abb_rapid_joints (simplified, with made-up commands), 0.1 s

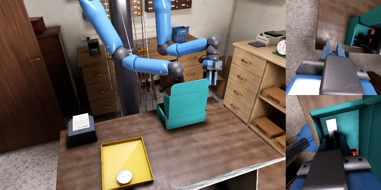R joints -40 24 70 9 -86 -46, 468 148 917, 1 20 -98, 100 -8 0, 41. L joints 34 -4 116 24 -97 -29, 437 346 989, 41 -22 -89, -6 -98 21, 22. Torso joints 804. Base. Camera 1208 -308 1536, -80 26 -54, 34 94 -5
T_ROB_R: MoveAbsJ [-39.5,23.8,70.2,8.7,-85.8,-46.0], v10, fine, tool0;
T_ROB_R: g_MoveTo 41.3;
T_ROB_L: MoveAbsJ [33.9,-4.2,116.0,24.3,-97.2,-28.8], v10, fine, tool0;
T_ROB_L: g_MoveTo 22.5;
Set_torso [803.9];
Set_base [0.0,0.0,0.0];

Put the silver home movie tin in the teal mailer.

T_ROB_R: MoveAbsJ [-38.6,20.4,81.3,8.8,-93.7,-45.8], v500, fine, tool0;
T_ROB_R: g_MoveTo 72.3;
T_ROB_L: MoveAbsJ [33.9,-4.2,116.1,24.2,-97.2,-28.8], v10, fine, tool0;
Set_base [0.0,-0.1,0.0];
